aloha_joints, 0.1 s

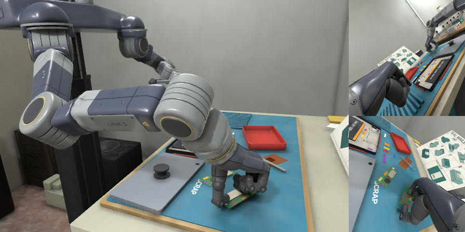R joints 41 65 -48 45 79 -82 -68, 616 -319 858, 2 3 -100, 52 85 3, 17, tips 17 24 107, 17 68 108, 6 44 68, -10 41 61, -22 40 55. L joints 86 64 -125 133 -14 -25 65, 404 86 925, 50 -35 -79, -64 46 -61, 0, tips 21 -44 80, 17 -47 124, 6 -44 75, -10 -40 66, -22 -39 60. Torso joints 527. Base. Camera 683 -716 1140, -40 87 -28, 91 40 -5
[1.493, 1.115, -2.174, 2.328, -0.244, -0.433, 1.141, 0.00, 0.021, -0.044, 0.080, 0.017, -0.047, 0.124, 0.006, -0.044, 0.075, -0.010, -0.040, 0.066, -0.022, -0.039, 0.060, 0.721, 1.135, -0.842, 0.790, 1.378, -1.436, -1.185, 0.18, 0.017, 0.024, 0.107, 0.017, 0.068, 0.108, 0.006, 0.044, 0.068, -0.010, 0.041, 0.061, -0.022, 0.040, 0.055, 0.527, 0.000, 0.000, 0.000]

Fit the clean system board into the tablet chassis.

[1.493, 1.114, -2.174, 2.327, -0.244, -0.433, 1.141, 0.00, 0.021, -0.045, 0.080, 0.017, -0.048, 0.125, 0.006, -0.044, 0.075, -0.010, -0.041, 0.067, -0.022, -0.039, 0.060, 0.723, 1.145, -0.836, 0.802, 1.379, -1.451, -1.170, 0.02, 0.017, 0.033, 0.104, 0.018, 0.058, 0.104, 0.006, 0.045, 0.066, -0.010, 0.042, 0.059, -0.021, 0.040, 0.054, 0.527, 0.000, 0.000, 0.000]
